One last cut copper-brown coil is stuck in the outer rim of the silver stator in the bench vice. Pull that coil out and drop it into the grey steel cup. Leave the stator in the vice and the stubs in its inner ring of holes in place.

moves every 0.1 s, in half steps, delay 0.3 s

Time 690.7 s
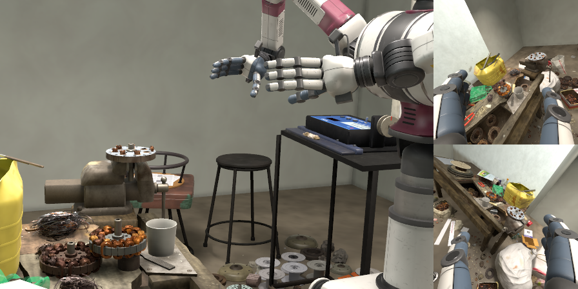C511 R513537702445536425419457539126t500425645i523574647m500574647r477574647e546452697 L532526543410525535542538582126t500576645i523426647m500426647r477426647e642477480

hold
Ri500503499r500503499
Ri500511495r500511495
Ri500520489r500520489
Ri500519489r500519489
Ri500516489r500516489
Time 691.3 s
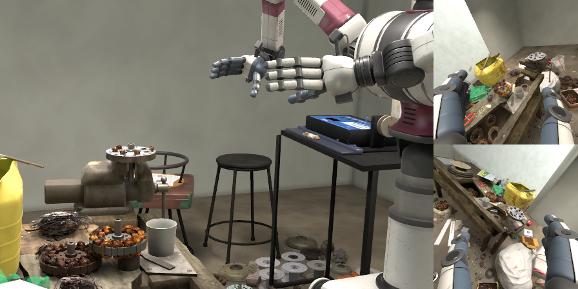C511 R513537702445536425419457539126t500425645i523575646m500574647r477575646e546452697 L532526543410525535542538582126t500576645i523426647m500426647r477426647e642477480

Ri500511491r500511491
Ri500507494r500507494
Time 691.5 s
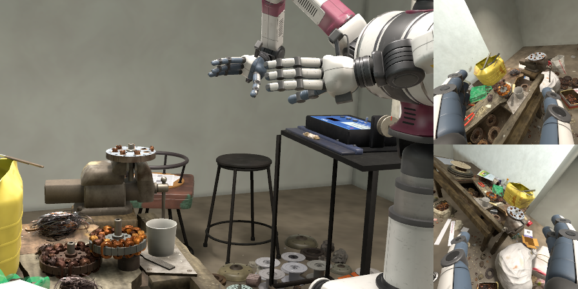C511 R513537702445536425419457539126t500425645i523588640m500574647r477588640e546452697 L532526543410525535542538582126t500576645i523426647m500426647r477426647e642477480

hold
Rt500501500m500499500
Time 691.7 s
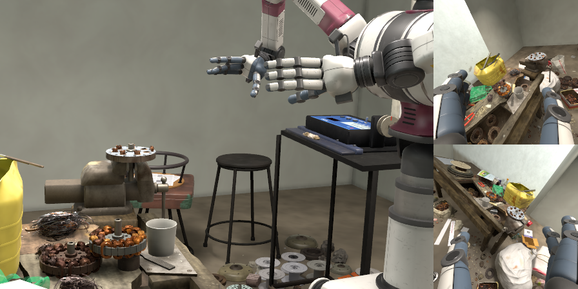C511 R513537702445536425419457539126t500424645i523597634m500574647r477597634e546452697 L532526543410525535542538582126t500576645i523426647m500426647r477426647e642477480

R490504490497508493500t500509500m500491500
R474510476495522487500t500512500m500488500
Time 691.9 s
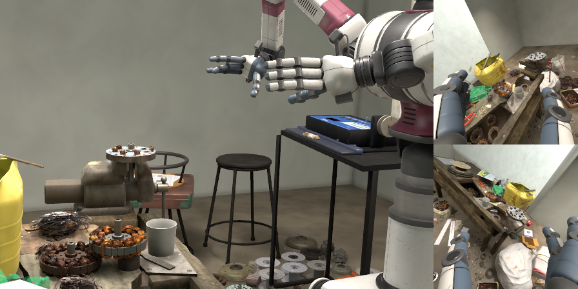C511 R513537702445536425419457539126t500424645i523601630m500574647r477601630e546452697 L532526543410525535542538582126t500576645i523426647m500426647r477426647e642477480

R459516461490536478500t500511500m500489500
R452518454488542471500t500509499m500490499
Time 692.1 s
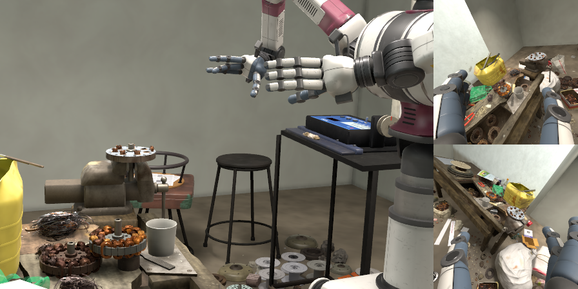C511 R513537702444536425419458540126t500425645i523602629m500573647r477602629e546452697 L532526543410525535542538582126t500576645i523426647m500426647r477426647e642477480

R449520451486546467500t500507499m500489499
R449520451486548467500t500506500m500489500
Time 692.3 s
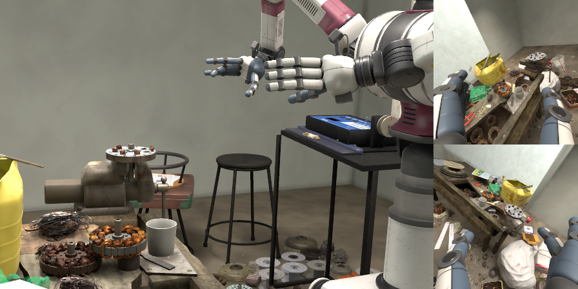C511 R510538699440538430421464549111t500434646i523602629m500563647r477602629e545452694 L532526543410525535542538582126t500576645i523426647m500426647r477426647e642477480

R449518451486548467500t500507500m500488499
R448518453486546467500t500507500m500487494
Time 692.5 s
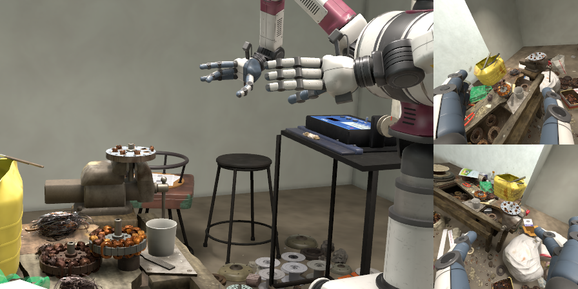C511 R504540694434542438426475562100t500439645i523602629m500557647r477602629e545450688 L532526543410525535542538582126t500576645i523426647m500426647r477426647e642477480

R450518453488546467500t500508500m500488490
R450518453488548467500t500509500m500487486
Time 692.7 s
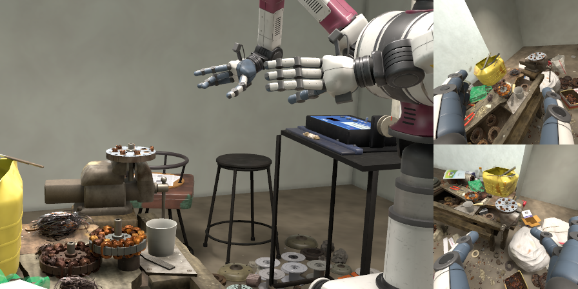C511 R499543689429548448435487575091t500442645i523602629m500550647r477602629e544449679 L532526543410525535542538582126t500576645i523426647m500426647r477426647e642477480

R450518453486548469500t500509498m500489490
R450518453486548469500t500509494m500490494
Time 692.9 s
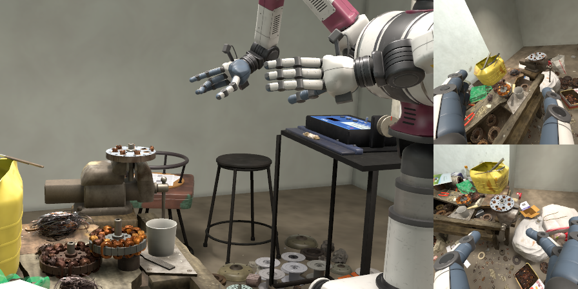C511 R493545684428554457448499585077t500446645i523602629m500541643r477602629e546447669 L532526543410525535542538582126t500576645i523426647m500426647r477426647e642477480

R452520456488548469500t500510491m500491498
R452520456488548469500t500510488m500487499e524484491
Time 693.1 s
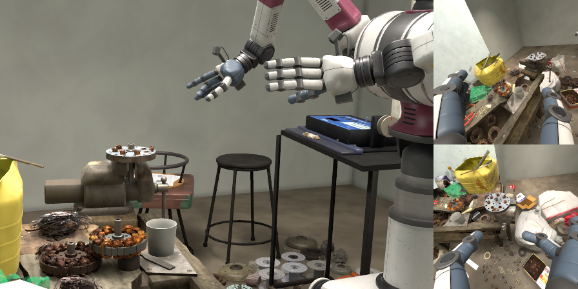C511 R488547679428561467464508593064t500450645i523602629m500532634r477602629e548446659 L532526543410525535542538582126t500576645i523426647m500426647r477426647e642477480

R451520458488550471500t500512489m500489500e516472550
R453522460488550471500t500510492m500495500e502476592
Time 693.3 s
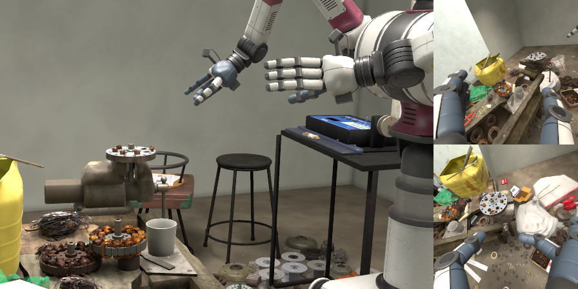C511 R483549675431568476481516597052t500457642i523602629m500527631r477602629e550446652 L532526543410525535542538582126t500576645i523426647m500426647r477426647e642477480

R455522460488550471500t500507496m500496500e482496600
R455524460486550471500t500506499e468518579
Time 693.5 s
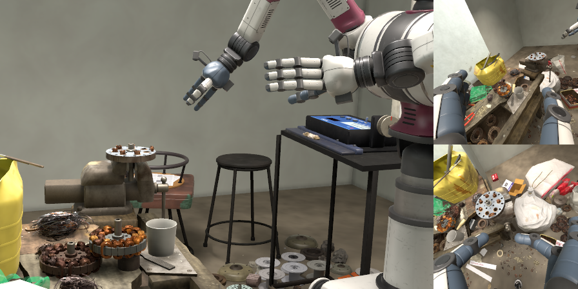C511 R478552670435574484500521598038t500464635i523602629m500520631r477602629e553445649 L532526543410525535542538582126t500576645i523426647m500426647r477426647e642477480

R457526459486548471500t500506500e457534540
R459528463486548471500t500507501e452544505
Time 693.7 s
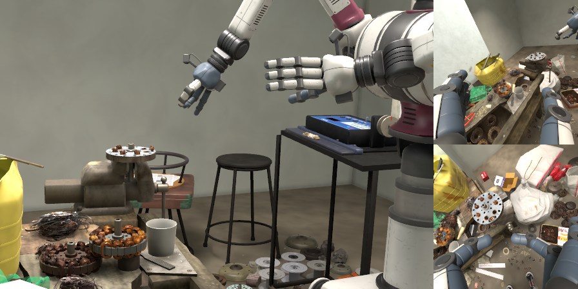C511 R473554666440580492520524595028t500470629i523602629m500516631r477602629e553442658 L532526543410525535542538582126t500576645i523426647m500426647r477426647e642477480

R460530463484548470500t500506500e451550480
R462534464484548470500t500506500e452556464
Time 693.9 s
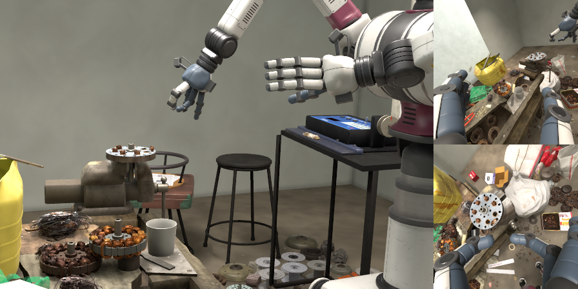C511 R469557662448586498540526588023t500473629i523602629m500514631r477602629e550444667 L532526543410525535542538582126t500576645i523426647m500426647r477426647e642477480

R464536466483546472500t500505500e455560458
R469536471484542476500t500505500e457562459
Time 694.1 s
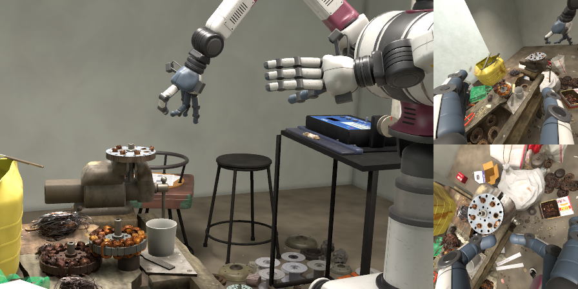C511 R464559658458591502557525578019t500477629i523602629m500514631r477602629e545448668 L532526543410525535542538582126t500576645i523426647m500426647r477426647e642477480

R476536479486536479500t500501499m500497499e462560466
R482536486488532481500t500504497i500497503m500492496r500497503e469556473
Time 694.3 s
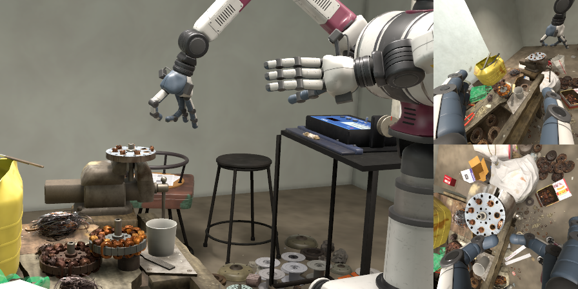C511 R461563654468595503572522565016t500480629i523602629m500514631r477602629e540454664 L532526543410525535542538582126t500576645i523426647m500426647r477426647e642477480

R485534493491526484500t500502499i500500501m500498499r500500501e472554478
R489530494495520487500t500501500i500501499m500503501r500501499e481544482
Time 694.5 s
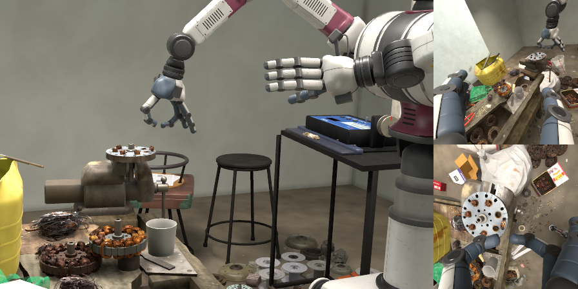C511 R458567651477597501583519553014t500482629i523602629m500514631r477602629e535461660 L532526543410525535542538582126t500576645i523426647m500426647r477426647e642477480

R493520496496514491500t500500501i500501499r500501499e484534487
R498516498495510493500i500502498r500502498
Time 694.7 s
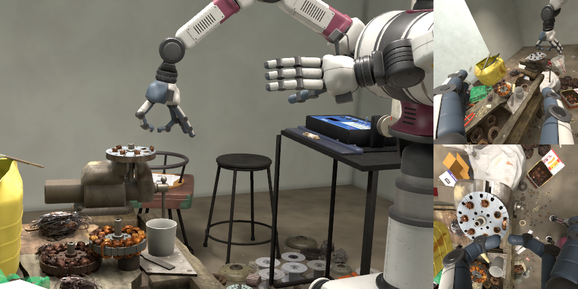C511 R457571650484599500589515542008t500484628i523601630m500509629r477601630e532466657 L532526543410525535542538582126t500576645i523426647m500426647r477426647e642477480

R496510499497506495500r500502498
R498508500498504498500r500503497
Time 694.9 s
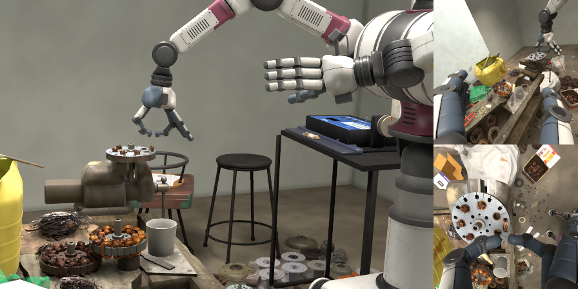C511 R456574649488599499593511536010t500484628i523601631m500512630r477601631e529472655 L532526543410525535542538582126t500576645i523426647m500426647r477426647e642477480

Rr500503497
hold
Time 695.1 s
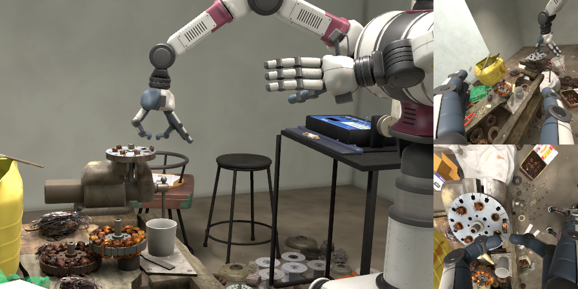C511 R455575649491600498594509533012t500484629i523601631m500513630r477600631e528474654 L532526543410525535542538582126t500576645i523426647m500426647r477426647e642477480

hold
R496508499
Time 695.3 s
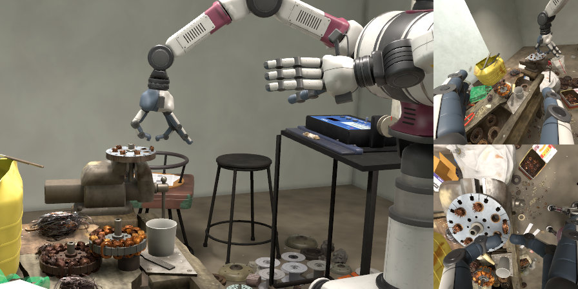C511 R455576649491600497594509532012t500484629i523601631m500514630r477600632e528476654 L532526543410525535542538582126t500576645i523426647m500426647r477426647e642477480

R494518499
R494524501
R496524501
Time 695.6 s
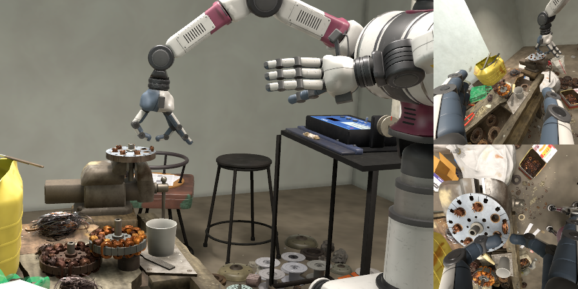C511 R455576649491600497594509532012t500484629i523601630m500514630r477600631e528476654 L532526543410525535542538582126t500576645i523426647m500426647r477426647e642477480

R498524500
R498520500
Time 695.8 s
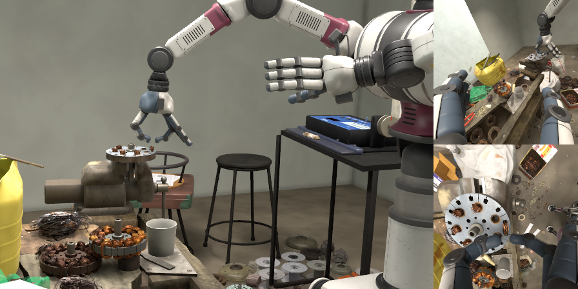C511 R455577649491600497594509532012t500484629i523601630m500514630r477600631e527477654 L532526543410525535542538582126t500576645i523426647m500426647r477426647e642477480

R500516500
R500512502
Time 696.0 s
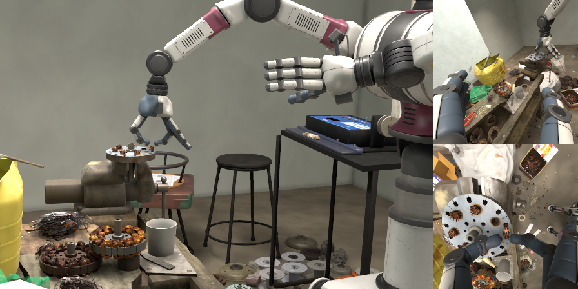C511 R454580649491600497594509532012t500484629i523601630m500514630r477600631e526479654 L532526543410525535542538582126t500576645i523426647m500426647r477426647e642477480

R500510500
Rm500501502
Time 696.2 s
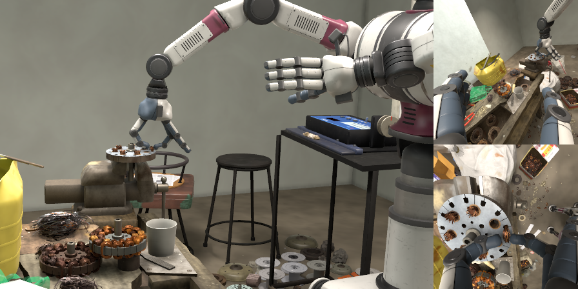C511 R454582649491600497594509532012t500484629i523601630m500514630r477600631e526481654 L532526543410525535542538582126t500576645i523426647m500426647r477426647e642477480

hold
Rt500502500i500501499m500499501r500502498
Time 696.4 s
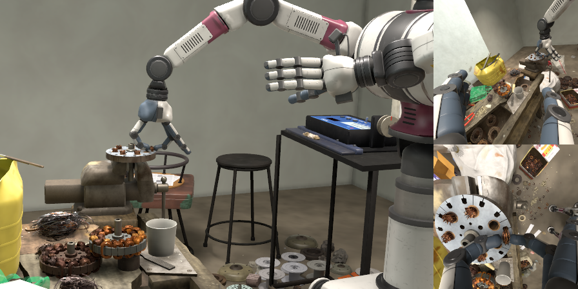C511 R454583649491600497594509532011t500484629i523601630m500513629r477600631e525481654 L532526543410525535542538582126t500576645i523426647m500426647r477426647e642477480

Rt500504498i500499501m500496499r500499500
Rt500509495i500497503m500487494r500498502
Rt500515491i500495504m500478486r500497502
Rt500518488i500494505m500474481r500497503
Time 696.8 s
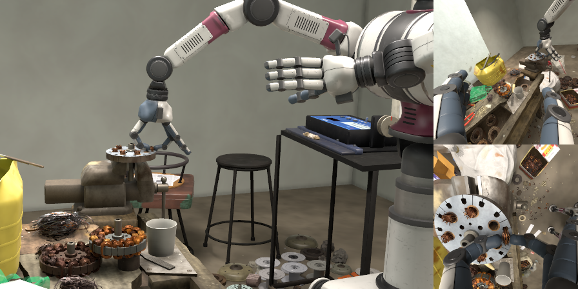C511 R454583649491600497594509532011t500484628i523601631m500513629r477600632e525481654 L532526543410525535542538582126t500576645i523426647m500426647r477426647e642477480

Ri500494505r500496503
Rt500518488i500493505m500473481r500496502
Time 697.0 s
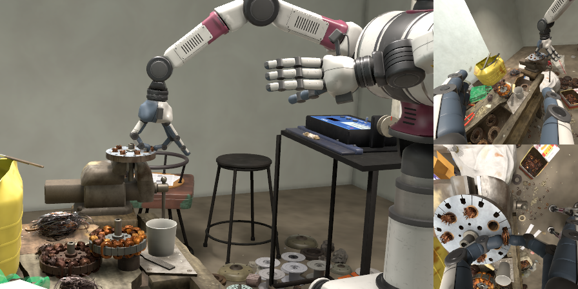C511 R454583649491600497594509532006t500487627i523600632m500511627r477597634e525482654 L532526543410525535542538582126t500576645i523426647m500426647r477426647e642477480

R498504500500500500500r500496502
Rm500472480r500495503
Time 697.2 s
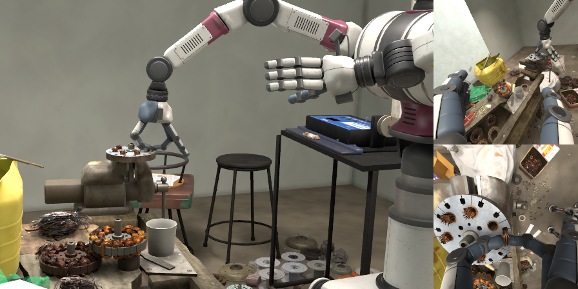C511 R454584649491600497594509532004t500489627i523596635m500510627r477594637e525482654 L532526543410525535542538582126t500576645i523426647m500426647r477426647e642477480

Ri500496502r500493504
hold
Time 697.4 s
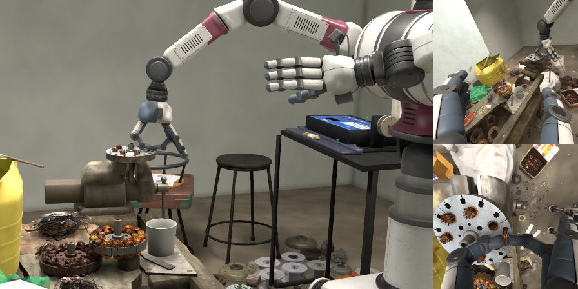C511 R454583649492600498594509532003t500489627i523592638m500510627r477591638e525482654 L532526543410525535542538582126t500576645i523426647m500426647r477426647e642477480

R500504500500500500500i500496502m500472479r500494503
R498500500501500494500i500495503r500495502
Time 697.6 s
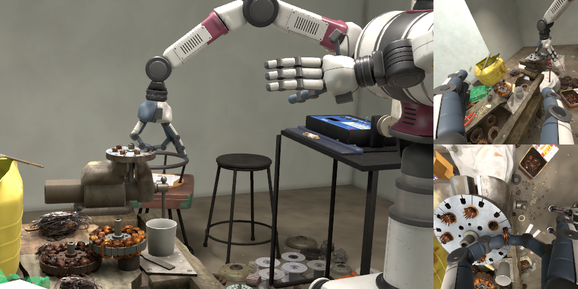C511 R454583649492600498594508532003t500489627i523590639m500510627r477589640e525482654 L532526543410525535542538582126t500576645i523426647m500426647r477426647e642477480

R498494500502500490500
R498490500504500489500i500496502r500496502
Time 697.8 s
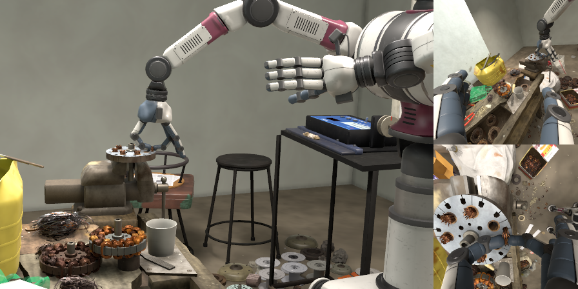C511 R454583649492600498594508532003t500489627i523587641m500510627r477584642e525482654 L532526543410525535542538582126t500576645i523426647m500426647r477426647e642477480

R498486500505500487500
R498482500505500485500m500472477
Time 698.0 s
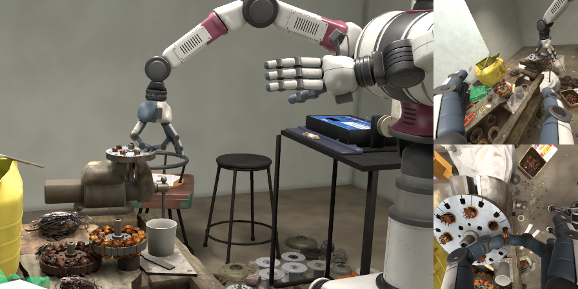C511 R454583649494600498595506532003t500489627i523585642m500510628r477581644e525483654 L532526543410525535542538582126t500576645i523426647m500426647r477426647e642477480

R498480500505500485500t500517486i500498501m500471474
R498478500505500485500
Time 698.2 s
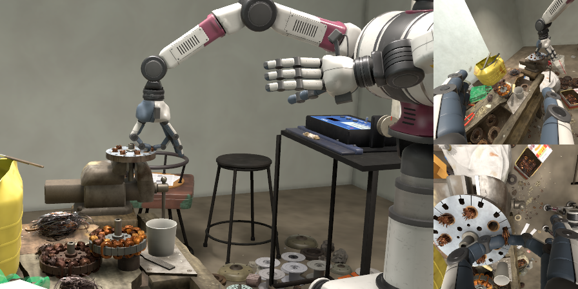C511 R454583649499600499595501532003t500490627i523582644m500510629r477579644e524485653 L532526543410525535542538582126t500576645i523426647m500426647r477426647e642477480

R502482500505500485500
R502488502504500489500
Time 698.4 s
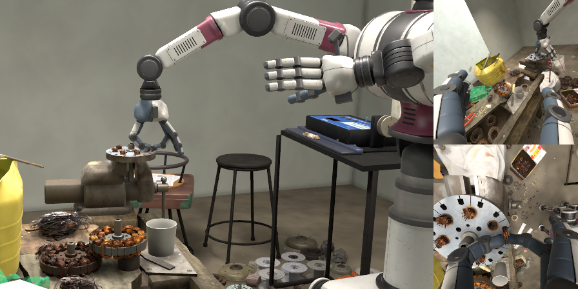C511 R454582649504600501595496532003t500489629i523581644m500510631r477578645e523489653 L532526543410525535542538582126t500576645i523426647m500426647r477426647e642477480

R500484502
R500476500501500496500
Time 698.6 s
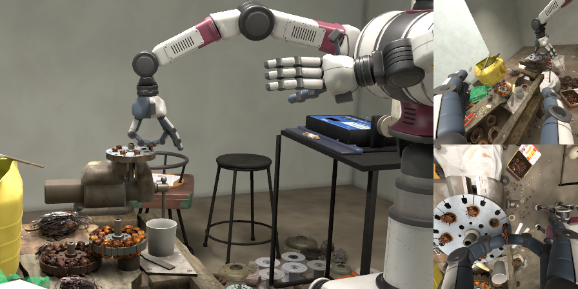C511 R454580649509600503594491532002t500490627i523580645m500510630r477577645e523492653 L532526543410525535542538582126t500576645i523426647m500426647r477426647e642476480

R500474500
R500474500t500517488
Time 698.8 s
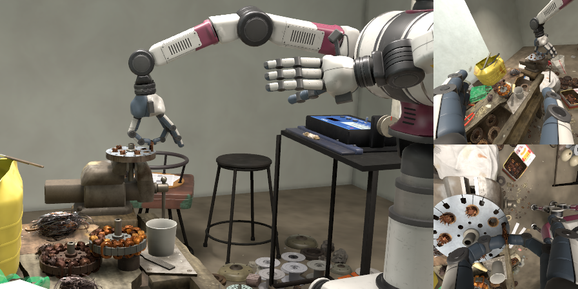C511 R454578649513599505594486532002t500489627i523579645m500510630r477577645e522495654 L532526543410525535543538582126t500576645i523426647m500426647r477426647e642477480

R500474500
R502482498
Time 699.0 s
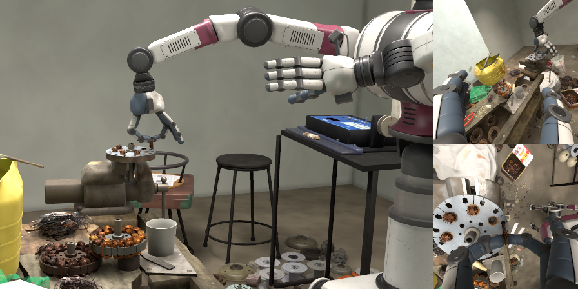C511 R454576649514599505594485532002t500489627i523579645m500510629r477577645e522495654 L532526543410525535542538582126t500576645i523426647m500426647r477426647e642477480

R502494500
R500500500
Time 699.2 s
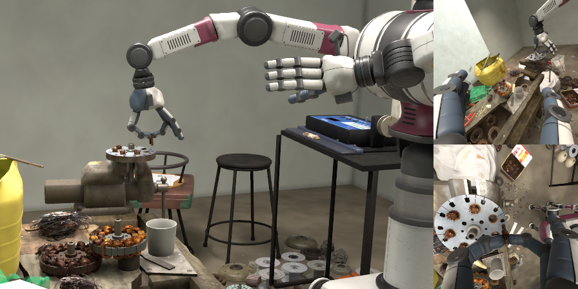C511 R454573649515599505594485532002t500489627i523579645m500510629r477577645e522494654 L532526543410525535542538582126t500576645i523426647m500426647r477426647e642477480

hold
hold
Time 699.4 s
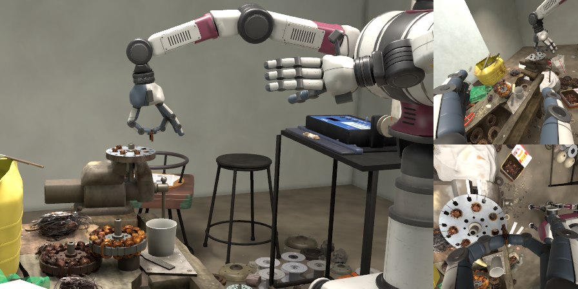C511 R454571649514599505594485532002t500489627i523579645m500510629r477577645e522492654 L532526543410525535542538582126t500576645i523426647m500426647r477426647e642477480

hold
Re503504484
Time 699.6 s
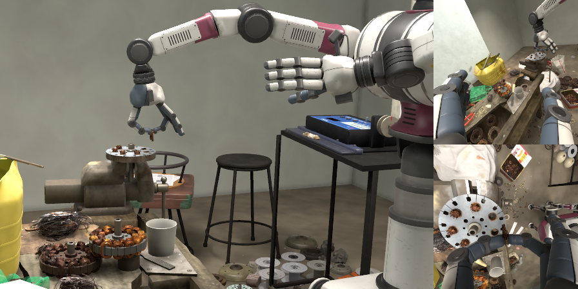C511 R454571649515599505594485532002t500489627i523579645m500510629r477577645e522492654 L532526543410525535542538582126t500576645i523426647m500426647r477426647e642477480

Re505506476
Re505508475
Rt500517489m500472473e505510476
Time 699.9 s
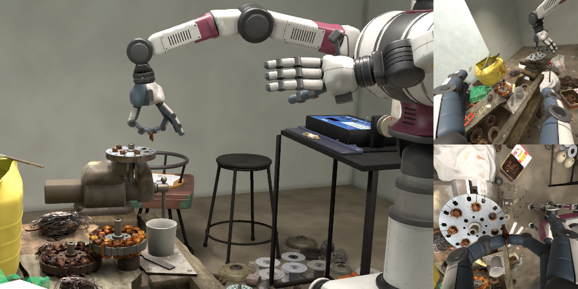C511 R455571649515599505594485532002t500489627i523579645m500510629r477577645e522492654 L532526543410525535542538582126t500576645i523426647m500426647r477426647e642477480

R501500496500496502500e506506473
R503496476500480510500e522474453
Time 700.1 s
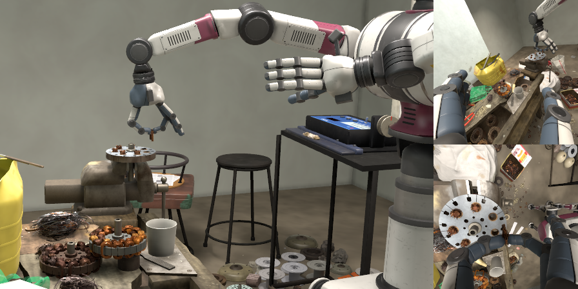C511 R454571649514599505594485532002t500489627i523579645m500510629r477577645e523493651 L532526543410525535542538582126t500576645i523426647m500426647r477426647e642477480

R510490453502462519500
R515488438503450523500
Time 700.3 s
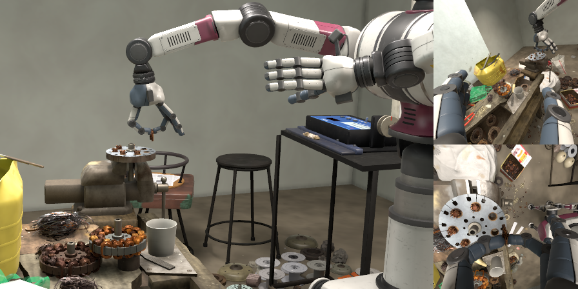C511 R455571649515599505594485532002t500489627i523579645m500510629r477577645e523494649 L532526543410525535542538582126t500576645i523426647m500426647r477426647e642477480

R515490434505446526500
R515496436503446525500
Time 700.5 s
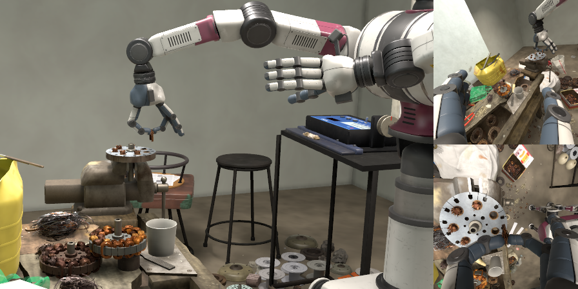C511 R455571647512599505592487537002t500489627i523579645m500509629r477577645e525492645 L532526543410525535542538582126t500576645i523426647m500426647r477426647e642477480

R515500436503446525500
R513502435503446525500
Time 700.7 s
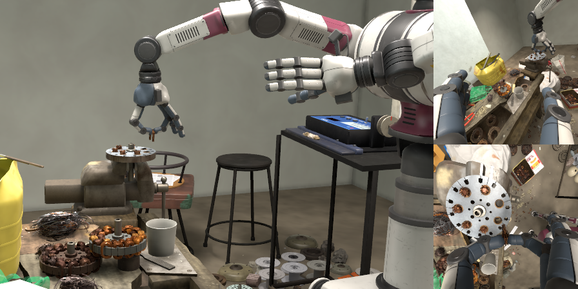C511 R456570641502600507585494552002t500489627i523579645m500509629r477577645e530485637 L532526543410525535542538582126t500576645i523426647m500426647r477426647e642477480

R513504435503446525500e534458482
R513506435503446525500e527458497
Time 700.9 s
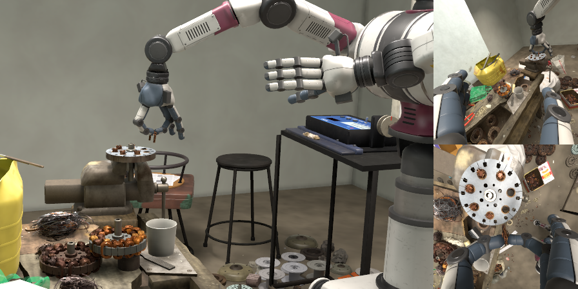C511 R457569634491599508573501568002t500489627i523579645m500509629r477577645e535479631 L532526543410525535542538582126t500576645i523426647m500426647r477426647e642477480

R515510436503446525500e523466498
R513512435503446525500
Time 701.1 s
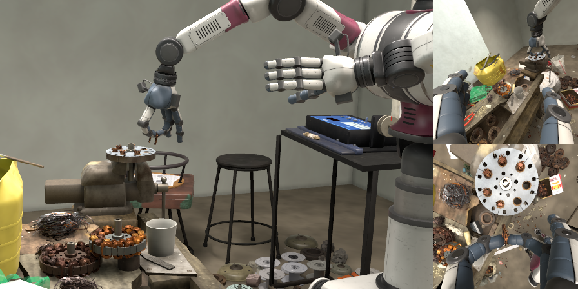C511 R458570627481598506558506581002t500489627i523579645m500509629r477577645e540475627 L532526543410525535542538582126t500576645i523426647m500426647r477426647e642477480

R513514435501446525500t500517490m500472472
R512518439501446525500
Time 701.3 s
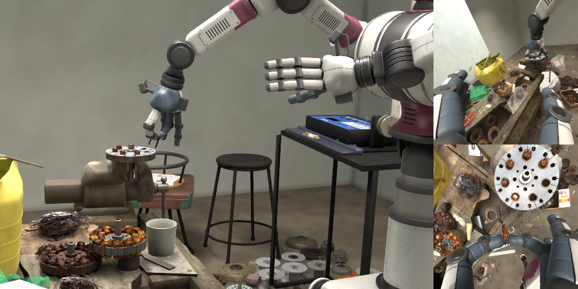C511 R460570621471596503540509591002t500489627i523579645m500509629r477577645e543471626 L532526543410525535542538582126t500576645i523426647m500426647r477426647e642477480

R512520441501446525500
R512522441503446525500
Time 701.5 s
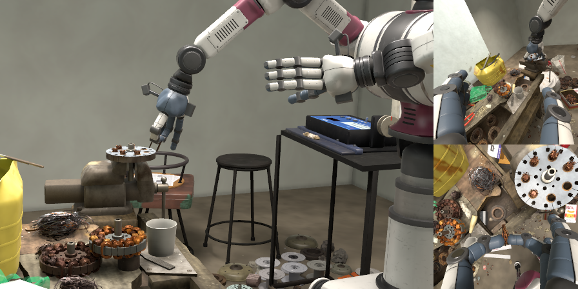C511 R461571614462593498521511597002t500489627i523579645m500509629r477577645e545468626 L532526543410525535542538582126t500576645i523426647m500426647r477426647e642477480

R512526441503446525500
R510530443501446525500
